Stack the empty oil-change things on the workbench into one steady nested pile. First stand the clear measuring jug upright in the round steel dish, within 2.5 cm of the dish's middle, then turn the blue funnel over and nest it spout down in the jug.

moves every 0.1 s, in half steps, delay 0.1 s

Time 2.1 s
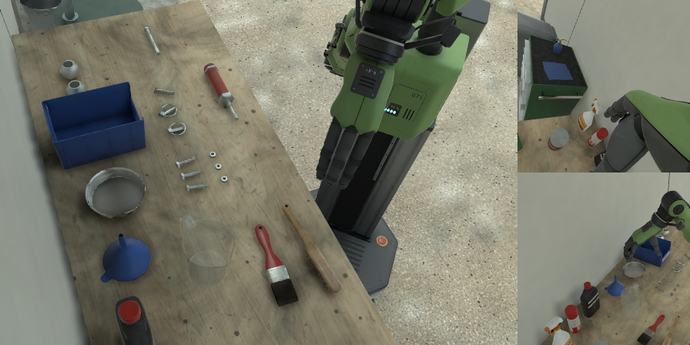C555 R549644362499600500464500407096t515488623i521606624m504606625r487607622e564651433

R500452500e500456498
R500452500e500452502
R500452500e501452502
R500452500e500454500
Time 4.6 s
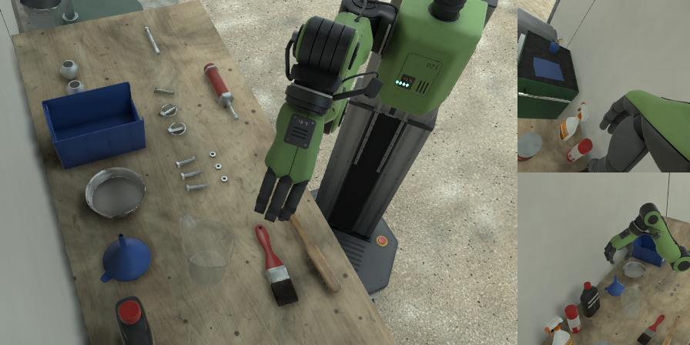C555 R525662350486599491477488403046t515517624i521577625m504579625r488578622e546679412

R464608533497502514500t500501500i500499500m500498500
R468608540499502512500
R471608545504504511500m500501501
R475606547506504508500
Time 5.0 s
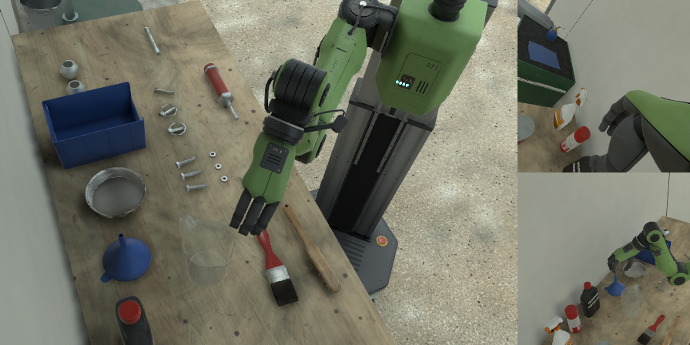C555 R517688357476596488478483404042t515519624i521575625m504576625r488577622e541712417

R476604550508504508500i500501500
R477604554508504508500
R479602555510506509500
R480604557511506507500
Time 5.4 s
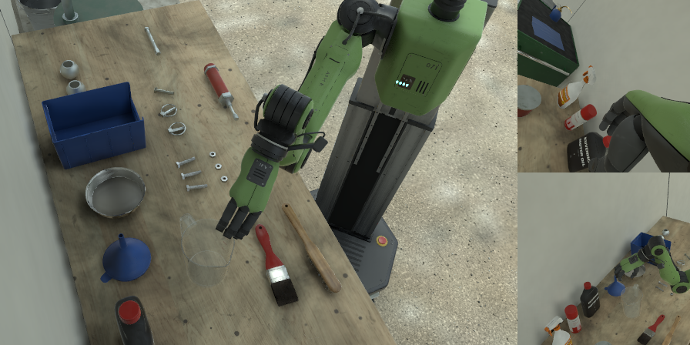C555 R512707366470595493476486404044t515517624i521576625m504576625r488577622e539728425

R480604557513506507500
R480600557513506507500
R482598558513504507500
R485588554511504507500
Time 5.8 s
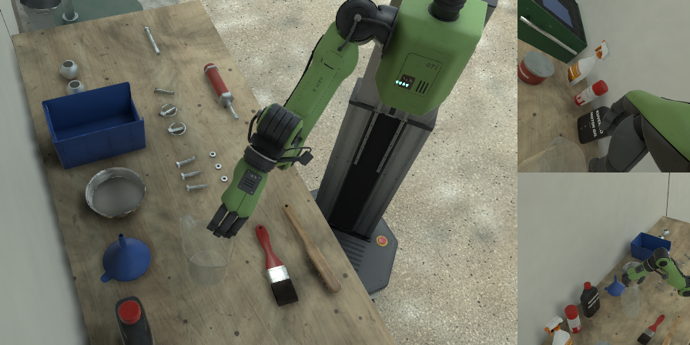C555 R508729379465594502473492404044t515517624i521576625m504576625r488577622e538744440

R487580548509504504500
R488566540509504504500
R490556533507502504500
R494542525505500503500
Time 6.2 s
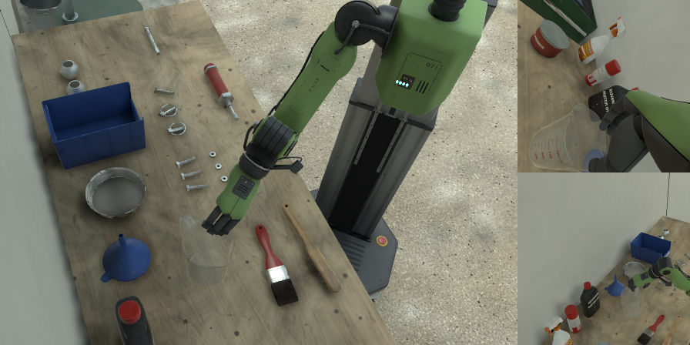C555 R504747390461592510470498405044t515517624i521576625m504576625r488577622e537756458

R495530519503500503500
R497516512
hold
hold
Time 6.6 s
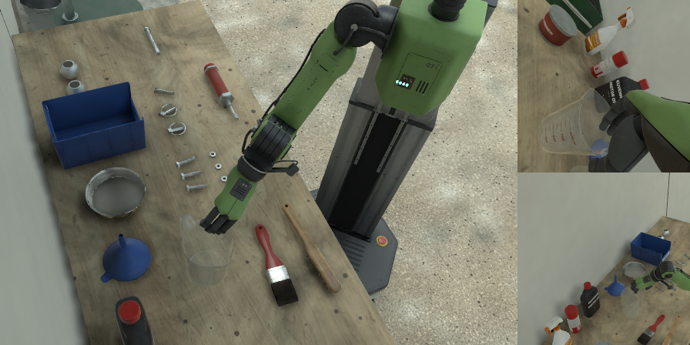C555 R503753394459591512470500405044t515517624i521576625m504576625r488577622e537758462

hold
hold
R502518500t500504500i500496500m500495500r500496500
R503538503500498500500t500505500i500495500r500495500
R501548502t500505500m500495500r500495500
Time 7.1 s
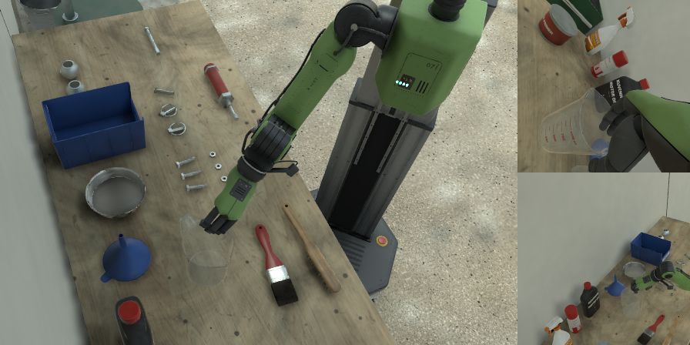C555 R503754393460591512470499405042t515518624i521575625m504575625r488576622e537758463

R500544502500498500500t500504500i500496500m500496500r500495500
R500536500i500499500m500499500r500497500
R502526500500498500500t501513497i500493499m500496499
R502514500t500503500i500498500m500498500
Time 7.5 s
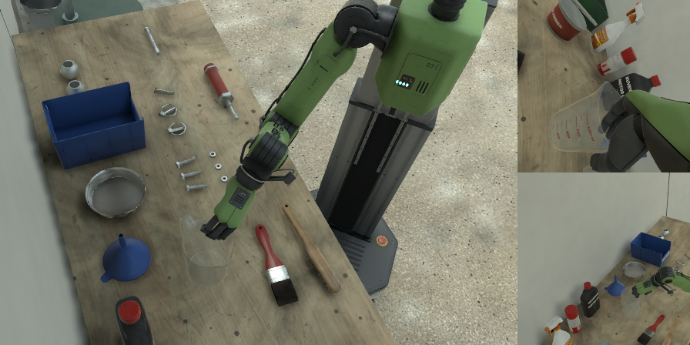C555 R503763394460591512471500404031t515524624i521570625m504570625r488569622e540761469

Rt501510498i500494499m500496499
Rt499495501i500502500m500501500
Ri500502501
Rt499499502i500499501m500497501r500495500
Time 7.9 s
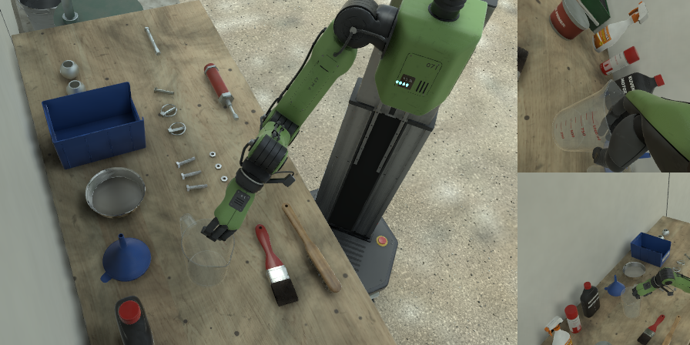C555 R504765394459591512472500404019t516532623i521565624m504567625r488569622e540762470

hold
Rt500505500i500494500m500495500r500495500
Rt500507500i500494500m500494500r500495500
Ri500494500m500494500r500495500
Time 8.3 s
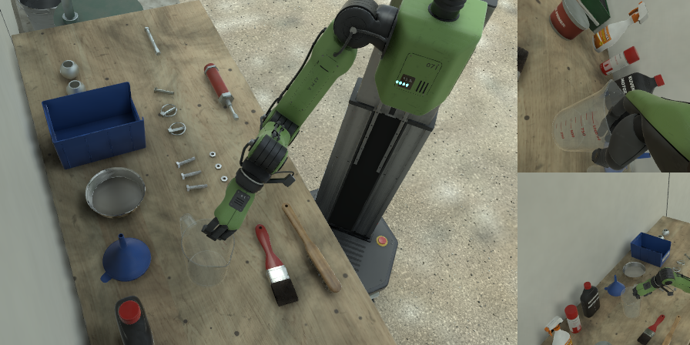C555 R504765394459591512472500404018t515531625i521564626m504564626r488564622e540762470

Rt500505500i500494500m500494500r500494500
Rt500506500i500494500m500494500r500494500
Rt500506500i500494500m500494500r500494500
R500496500m500497499r500499499
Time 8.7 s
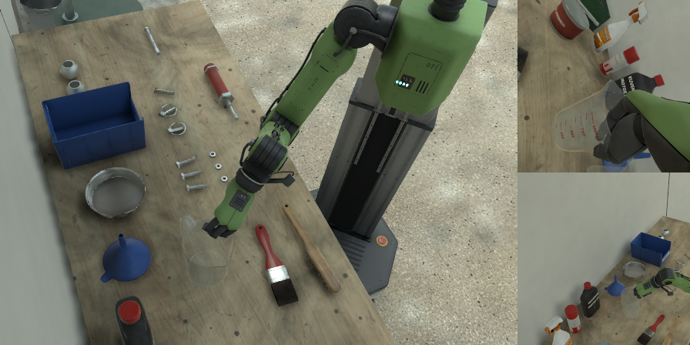C555 R504765394459591512472500404003t515538625i521556626m504556626r488558622e540762470

R501478502491502504500t501509496i500494497m500498498r500498499
R497456505480506506500t502517492i499490495m500497497r500497499
R477442521475516509500t502522490i499488494m500495497
R453436536477526509500r501495498
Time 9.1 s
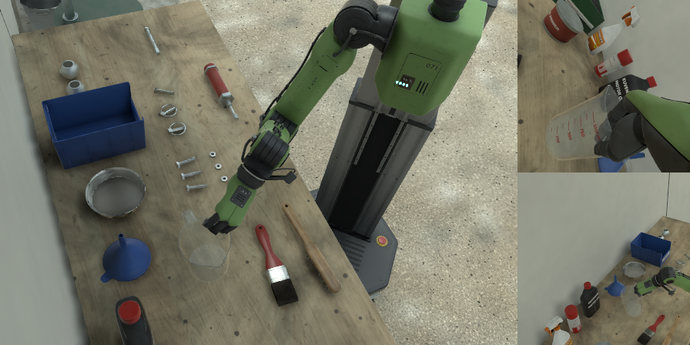C555 R503760394458590507470493405000t515540624i521553625m504553625r487556622e539762471

R425448550486536505500r501494498
R406464558495544503500m501496498
R399474565500548500500i499489496
R398474567500550500500
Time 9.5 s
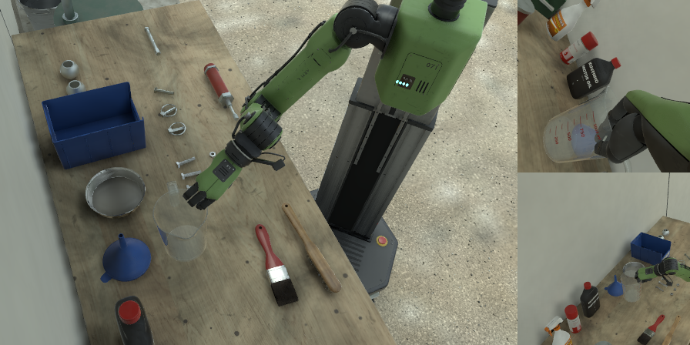C555 R489750404456589508449482416000t515540624i521553625m504553624r487555622e525755479

R400474567500550502500
R402478567500548502500
R409486563499544504500
R419492557499538504500
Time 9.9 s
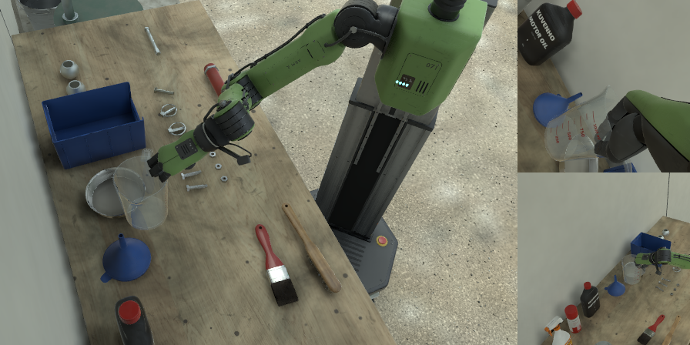C555 R469746417461589523423482439000t515540624i522553625m505553624r487555622e513744484

R433502548500530502500
R447510541502524500500
R462516532502518500500
R474514523500512500500
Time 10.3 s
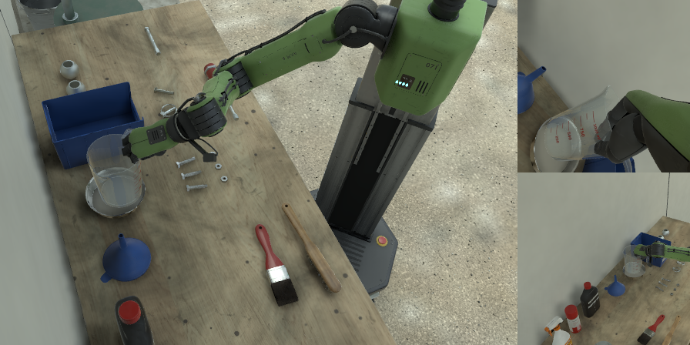C555 R454746428467589531411481459000t516540624i522553625m505553624r488555622e507738488

R487508513500506500500t501521491m500497499r501494497
hold
hold
R502498500500500502500i498489495r500496498
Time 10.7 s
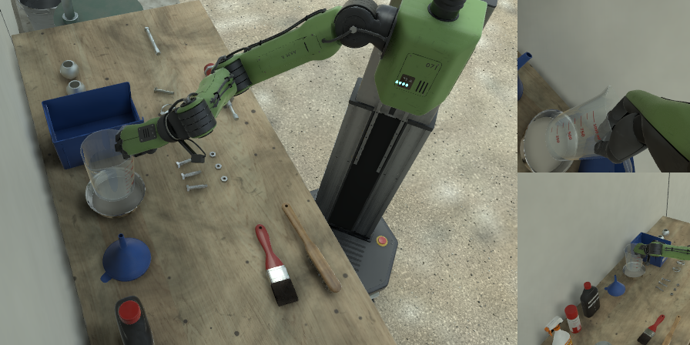C555 R451748431469589534408482465000t516540624i522553625m505553625r488554622e507737490

hold
hold
R497518497508490500500
R492538492513482499500
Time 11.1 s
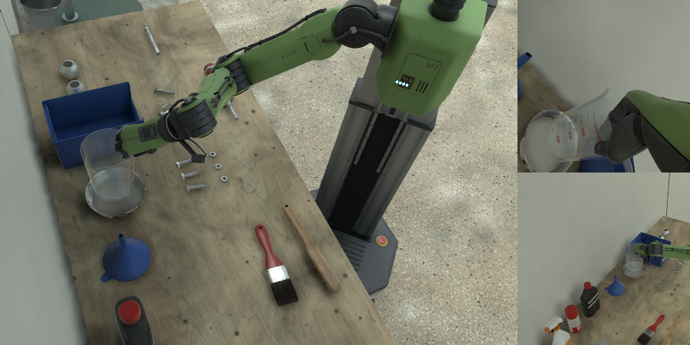C555 R451748431469589533408481465000t515540624i520554625m504553625r487554621e507737490

R493550494511484498500
R498548500504490501500
R501538504500494502500
R501526502500496502500
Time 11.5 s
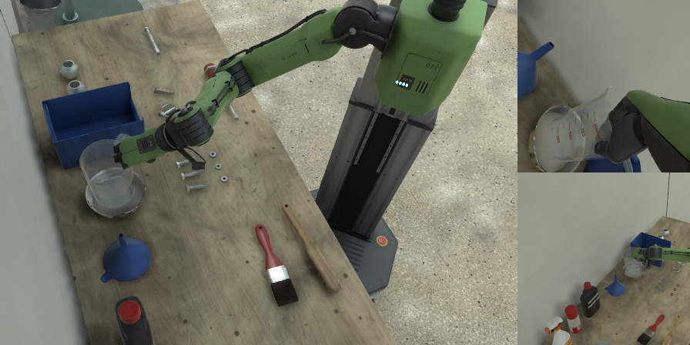C555 R449758430466587536412485454000t515540624i520554625m504553625r487554621e509740492

R502512500
hold
hold
hold
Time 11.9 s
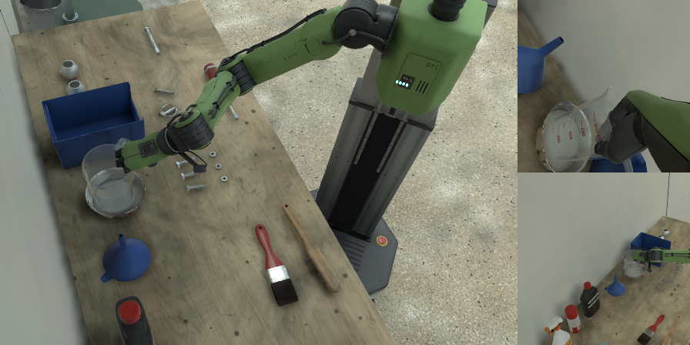C555 R449761430465587535413485452000t515540624i520554625m504553625r487554621e509741494

R500500502500500500500t501515494i500491496m500498499
Rt500505498i500497499m500499500r500499499
Rt500499500i500501500m500501500r500501500
Rt500498500i500502500m500502500r500503500
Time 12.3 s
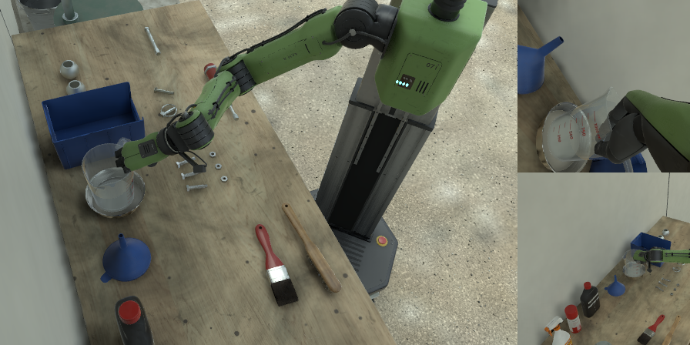C555 R449761430465587535413485452000t515539624i520555625m504553625r487554621e509741494

Rt500497500i500503500m500504500r500504500
Rt500496500i500504500m500505500r500505500
Rt500495500i500505500m500506500r500505500
Rt500496500i501505500
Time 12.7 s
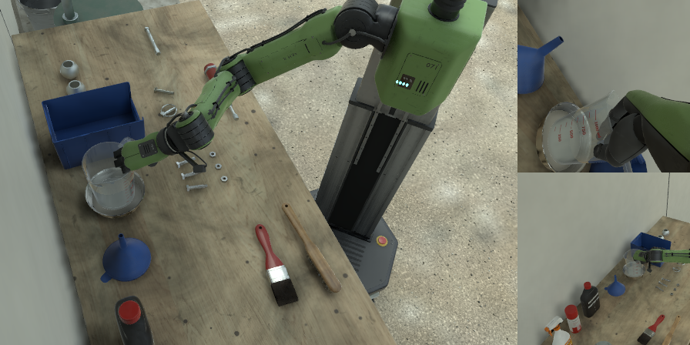C555 R449761431465587535413485453008t515536624i520559625m504558625r487559621e509740494

hold
Ri501503499r500501501
Ri500501500
Ri500501500
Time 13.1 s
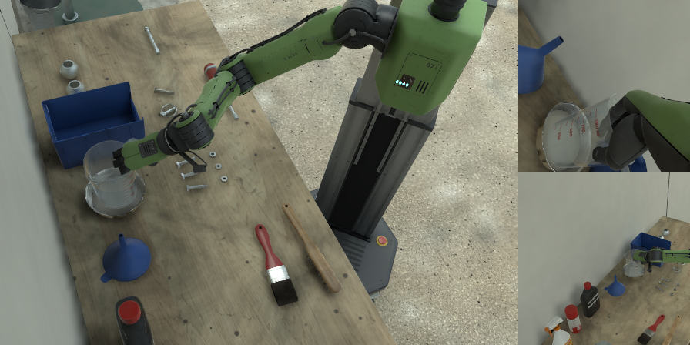C555 R449761431465587535413484453015t515533624i521563625m504561625r487562622e509740494

Rt500501500i500503500m500501500
Rt500505499i500499500m500499500
Rm500499500
R500494498i500498500r500497500
R500470498501502502500t500497500i500502500m500504500r500502500
R505444495503500505500t499487501i500509500m500512501r500511500
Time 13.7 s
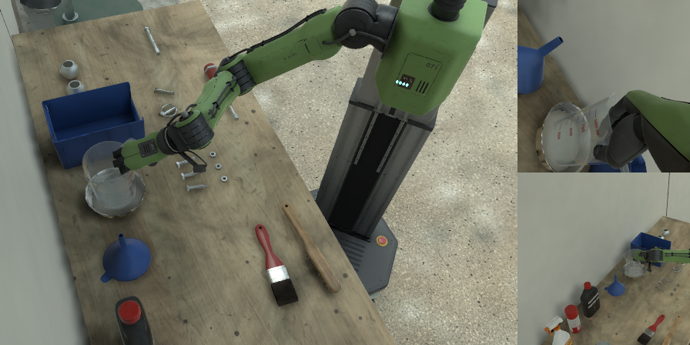C555 R449760430465587535413485453011t516536624i521563625m504560625r487561622e509740494

R516428477506484508500t499481501i500513501m500516501r501513500
R529430455508466510500t500485500i500511500m500512500r500511500
R534460434511452513500r500507500
R533496421515442514500
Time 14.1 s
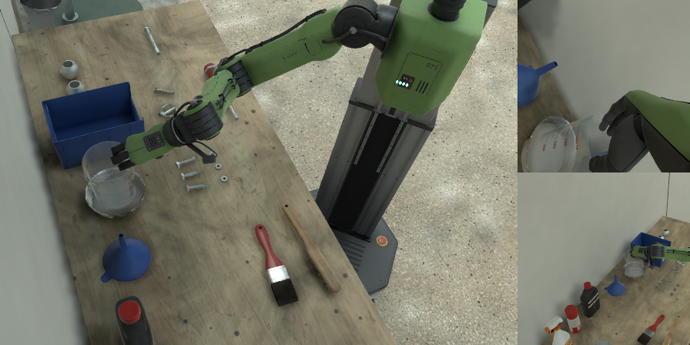C555 R453747424455583533423482439044t515518624i521576625m504576625r487575622e508738490

R528524414517438514500
R526536414519440517500
R526542416520442519500
R528544416519444523500
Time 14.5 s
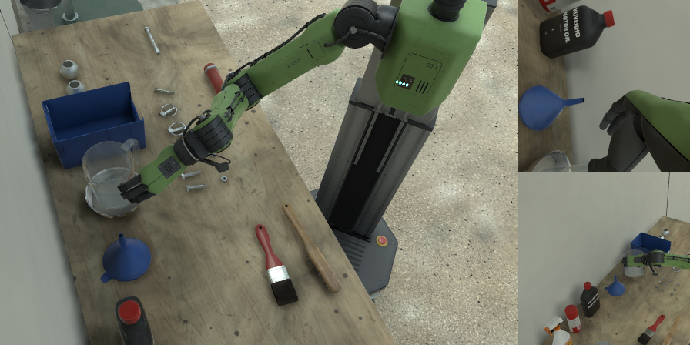C555 R458751406435573519458485410046t515516624i521578625m504577625r487578622e514745485

R522546423517448524500
R517546434515456524500
R508546447513466522500
R501546459512474517500
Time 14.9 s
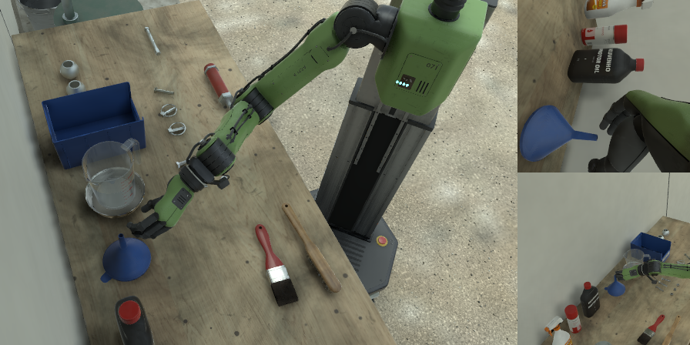C555 R461759391420560502493493400046t515516624i521578625m504577625r487578622e522752480

R495538470509482512500
R494530482506488510500
R496518491503494505500
hold
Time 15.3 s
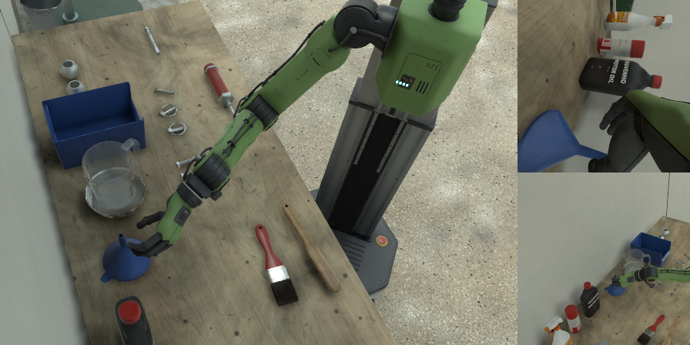C555 R460767385415552495506500400046t515516624i521578625m504577625r487578622e526755476

hold
hold
R486508499t500505500i500495500m500495500r500494500
R471518499500502502500
R465522500t500505500i500495500m500495500
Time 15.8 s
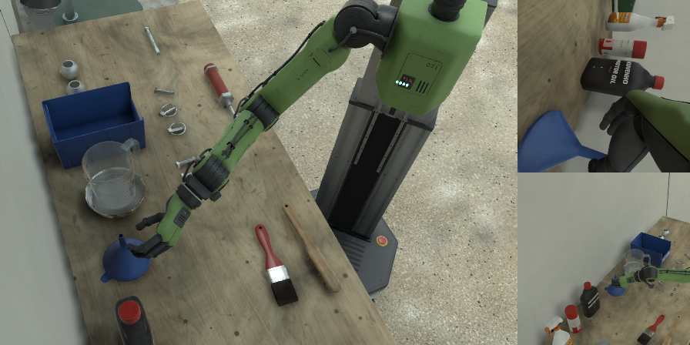C555 R459768385415552495505500400044t515517624i521576625m504576625r487576622e526755476

R469520501i500499500m500499500
R475514500500502502500t500509498i500495499m500498499
R484510500t500501500i500499500m500499500
R492506500t500506499i500495499m500497499
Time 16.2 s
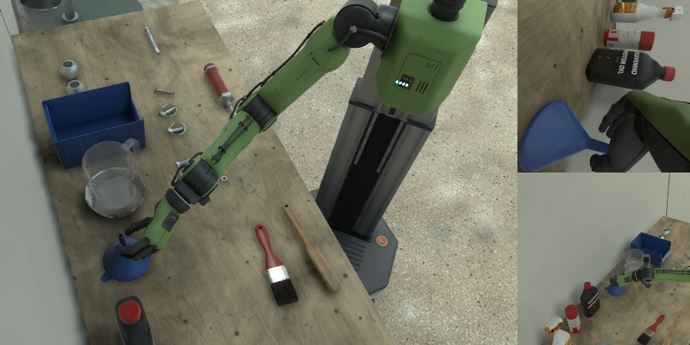C555 R452772385414551496504500400033t515524624i521571625m504572625r487572622e524753475

Rt500496502i500502501m500500501
Rt500496501
hold
Rt500504500i500496500m500496500r500495500
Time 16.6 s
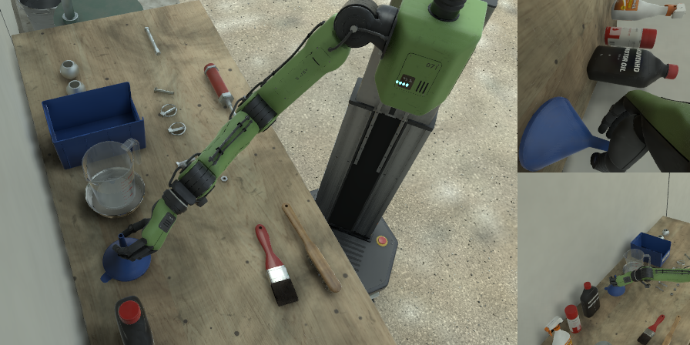C555 R451772385414551496504500400032t515524624i521571625m504571625r487572622e524753474

Ri500494500m500494500r500494500
Rt500505500i500494500r500494500
Rt500505500i500494500m500495500r500494500
Rt500504500i500494500m500494500r500494500
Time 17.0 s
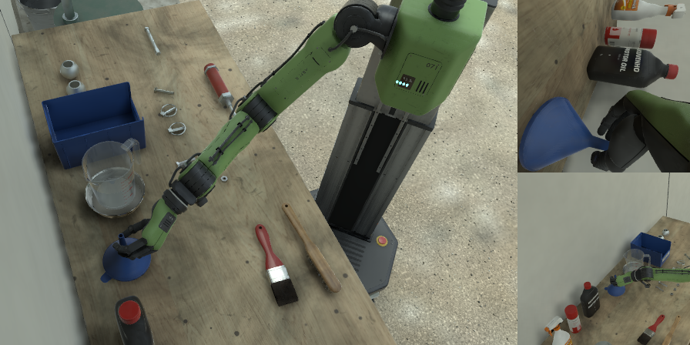C555 R451772385414551496504500400024t515527624i521566626m504566626r487566622e524753474

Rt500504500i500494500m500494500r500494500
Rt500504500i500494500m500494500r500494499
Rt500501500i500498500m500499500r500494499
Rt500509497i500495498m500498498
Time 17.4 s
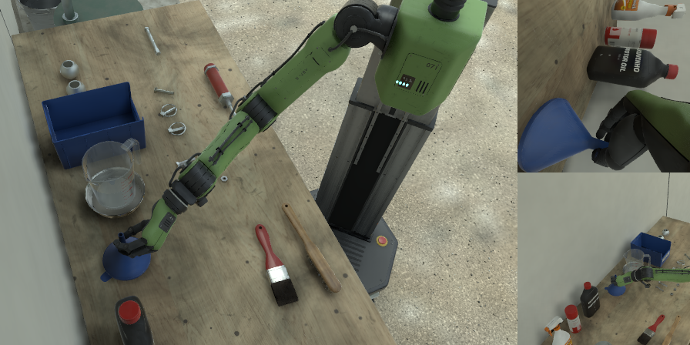C555 R451772385414551496504500400014t515531625i521560626m504560626r487558622e524753474

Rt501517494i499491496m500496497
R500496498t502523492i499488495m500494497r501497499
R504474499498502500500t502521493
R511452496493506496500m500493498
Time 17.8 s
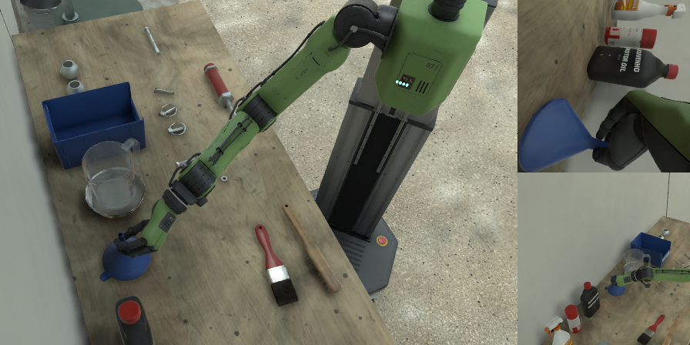C555 R451772385414551497504500400011t515533624i521558625m504560625r487556622e524753474

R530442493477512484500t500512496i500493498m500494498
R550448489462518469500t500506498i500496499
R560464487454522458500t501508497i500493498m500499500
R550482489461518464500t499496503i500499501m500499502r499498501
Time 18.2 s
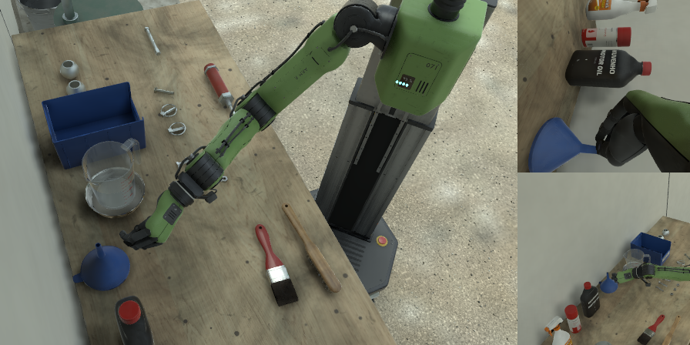C555 R459761383422563494492481402000t516543621i521553624m504553623r488553621e524753475

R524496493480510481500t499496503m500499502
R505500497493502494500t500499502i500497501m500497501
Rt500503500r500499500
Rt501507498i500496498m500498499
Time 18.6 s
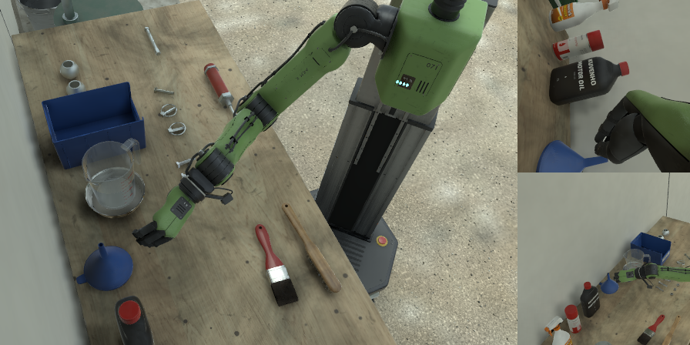C555 R464760382431571489483469406000t515540624i521553626m504552625r487552622e525754475

R500500500500500500500t502514495i499492496m500496498
R493498503488508489500t501508497i499497498m500500499r500503500
R483496504473520475500t501494500i500507500m500510501r500509500
R471496508463530465500t500482501i500518501m500519502r500513500
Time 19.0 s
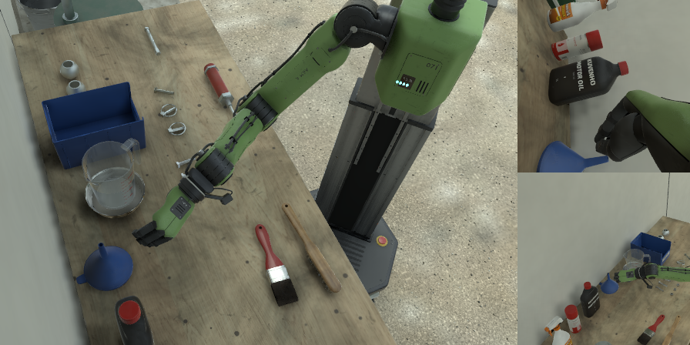C555 R463761382432573488481467408000t515543623i521552625m504550624r487552622e524754476

R467494509460534462500t500480501i500515500m500514500r500516500
R469494509458534459500i500512500m500511500r500513500
R469496509456534461500
R469498511456536461500m500504500
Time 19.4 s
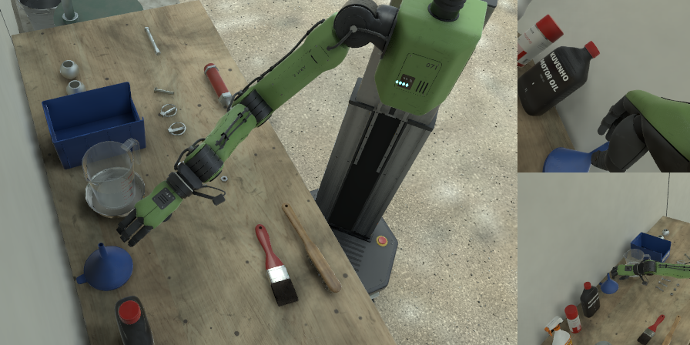C555 R457760383453585477446452431031t515524624i521570625m504569625r487571622e520750477

R469500511456536461500
R469500511456536461500t500499500
R471500512455536463500
R471502512455536463500
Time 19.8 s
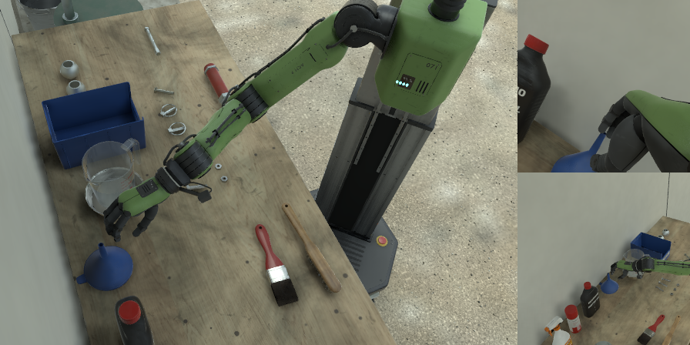C555 R452760384467587462422453459034t515523624i521571625m504572625r487572622e518748478

R471504510457536463500
R471506508457536463500
R473508508455538463500
R474514506455538465500
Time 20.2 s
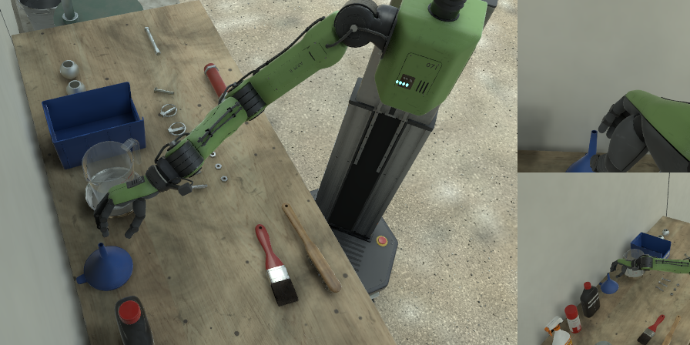C555 R447761385477579443405469495034t515522624i521571625m504572625r487572622e516747478

R472518504457536465500
R478524491469526474500
R482530473485510484500
R487530466496500493500
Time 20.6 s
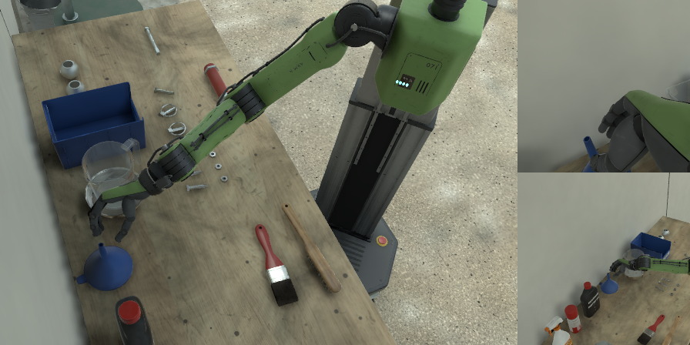C555 R441765385479565427403496524034t515522624i521571625m504572625r487572622e516746475

R494524472499498496500
R497512485500498498500
hold
R500498500
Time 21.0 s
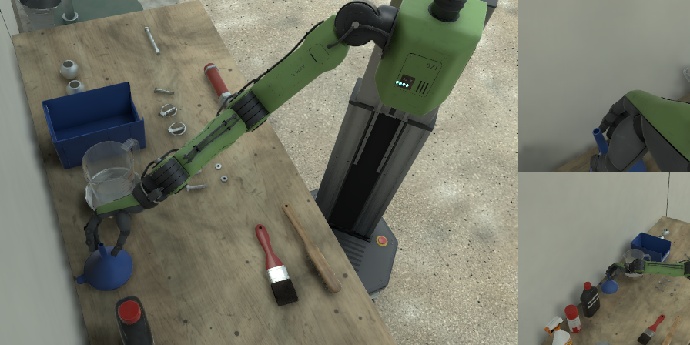C555 R440770379482564426403500524034t515522624i521571625m504572625r487572622e518745468

hold
Rt500501500i500498500m500499500r500498500
Rt500505500i500495500m500495500r500495500
Ri500495500
Rt500504500i500494500m500495500r500495500
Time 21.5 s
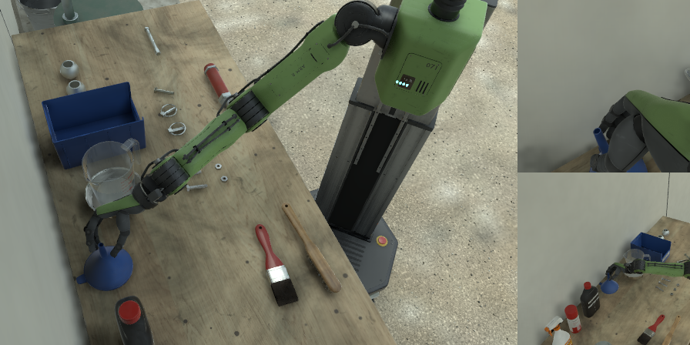C555 R440770379482564426403500523031t515524624i521569626m504570625r487570622e518745468

Rt500504500i500494500m500495500r500495500
Ri500494500m500495500r500495500
Rt500504500i500494500m500495500r500495500
Rt500504500i500494500m500495500r500495500
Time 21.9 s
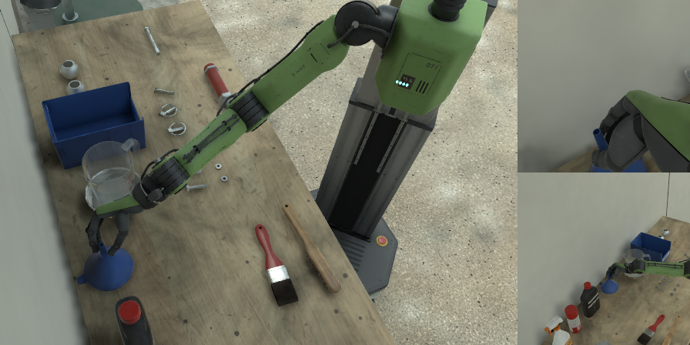C555 R440770379482564426403500523018t515529624i521562626m504563625r487564622e518745468

Rt500504500i500494500m500495500r500495500
Rt500499500i500499499m500495500r500495500
Rt501506498i500495498m500499499r500493500
Rt501516495i499492497m500498498
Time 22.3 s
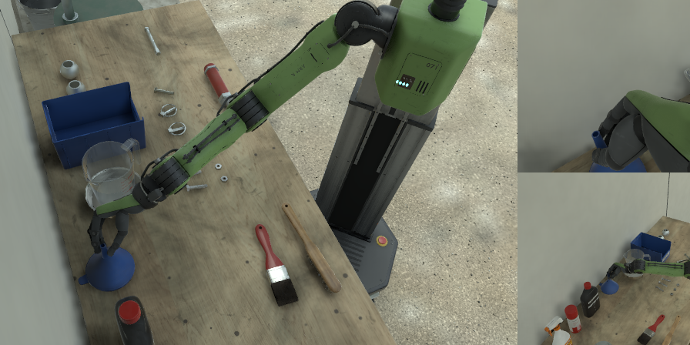C555 R440770379482564426403500523013t515530625i521557626m504558626r487557622e518745468

Rt502523492i499488496m500496497
R504482499501500502500i499487495
R508458500503498505500m501493497
R526446502513488513500i499486494
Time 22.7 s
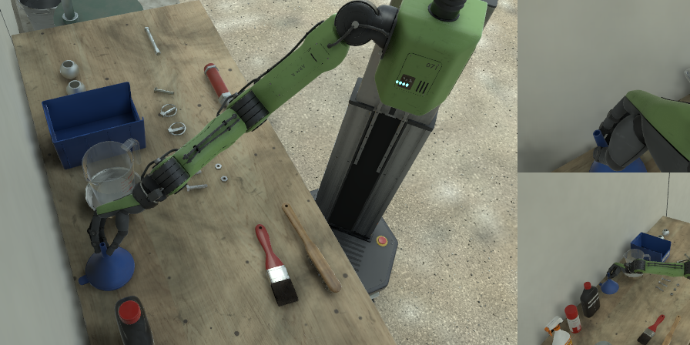C555 R440767379482565426403499523010t515534624i521557626m503559625r487552622e517745468

R552450504529476525500
R565462505537464533500
R561478504540460538500
R553494502540460540500
